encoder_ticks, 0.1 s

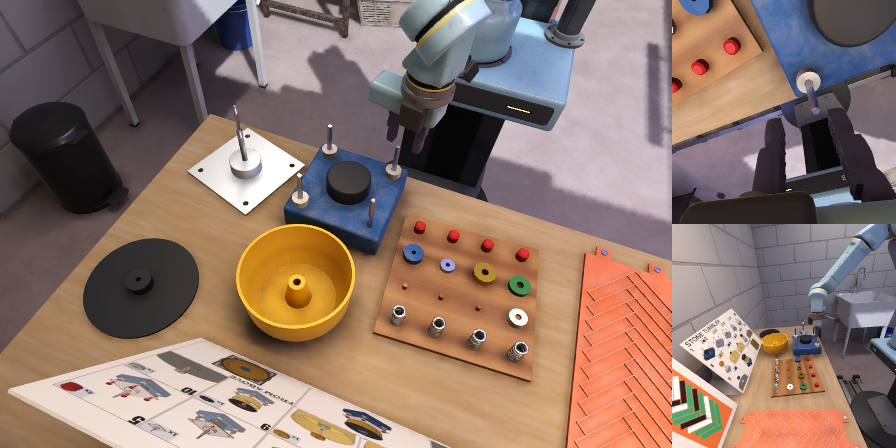R joints -6 28 -11 112 -5 47 -10, 520 -22 141, 0 0 -100, -21 -98 0, 32. Torso joints 540. Base. Camera 1013 39 605, -54 -20 -82, -38 93 3
1985,2364,1925,3324,1996,2587,1930,32,540,0,0,2048

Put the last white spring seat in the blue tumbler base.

1932,2393,1921,3258,1988,2632,1967,32,540,0,0,2048
